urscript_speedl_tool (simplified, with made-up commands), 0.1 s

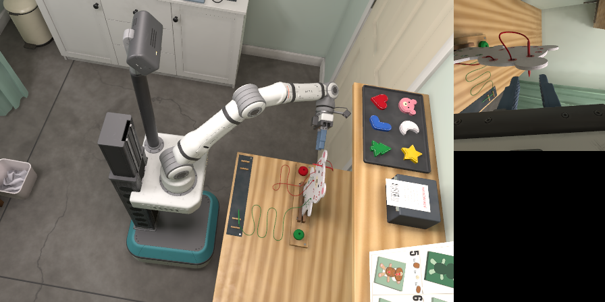R 448 1253 686, -13 36 -92, -4 -93 -36, 30. Base. Camera 1615, 6 89 46, 100 -7 0

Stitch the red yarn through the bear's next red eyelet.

speedl(in_tool([-0.079, -0.007, 0.140, -0.32, -0.10, -0.01]), a=5)
rq_move(185)
set_base([0.000, 0.000, 0.00])
